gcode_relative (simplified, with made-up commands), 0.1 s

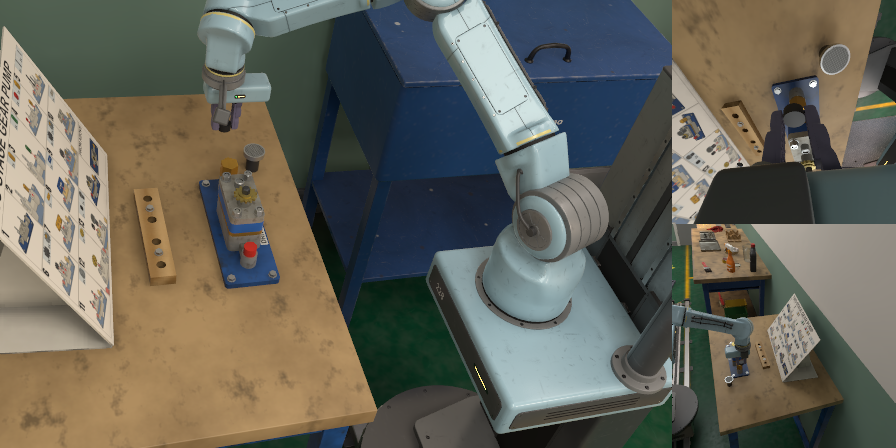R 521 -348 128, 0 0 -100, -100 0 0, 21. Camera 821 788 1071, -32 -65 -69, -94 28 17

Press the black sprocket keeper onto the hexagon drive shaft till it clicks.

G91 G1 X-0.8 Y27.6 Z3.1 A0.0 B0.0 C0.0 S0.0
